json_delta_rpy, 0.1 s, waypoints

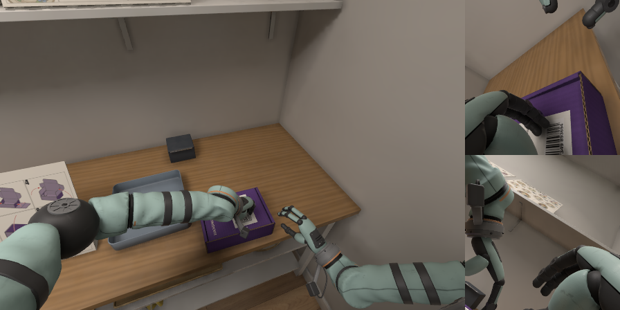R 332 -256 996, 81 35 -47, 49 4 87, 26, tips 12 20 104, 18 58 105, 3 58 105. L 412 -173 925, 1 0 -100, -57 82 -1, 42, tips 13 -12 104, 18 -66 105, 3 -66 105. Base. Head -17 40. Camera 84 -26 1509, 71 -22 -66, -30 -96 1

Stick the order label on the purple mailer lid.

{"right": {"position": {"x": 0.1, "y": -0.8, "z": 1.1}, "rotation": {"roll": -0.6, "pitch": -0.1, "yaw": 0.3}, "thumb": {"thumb_x": -0.1, "thumb_y": 0.3, "thumb_z": -0.1}, "index": {"index_x": 0.0, "index_y": 0.5, "index_z": -0.2}, "middle": {"middle_x": 0.0, "middle_y": 0.1, "middle_z": 0.0}}, "left": {"position": {"x": -0.2, "y": 0.6, "z": -4.7}, "rotation": {"roll": 0.6, "pitch": 0.5, "yaw": -0.5}, "grip": 0.53, "thumb": {"thumb_x": -0.1, "thumb_y": 0.3, "thumb_z": 0.2}, "index": {"index_x": 0.8, "index_y": -2.2, "index_z": 0.6}, "middle": {"middle_x": 0.0, "middle_y": -1.2, "middle_z": 0.5}}, "base": {"forward": -0.1, "left": -0.1, "turn_left": 0.0}, "head": {"pan": 0.1, "tilt": 0.0}}
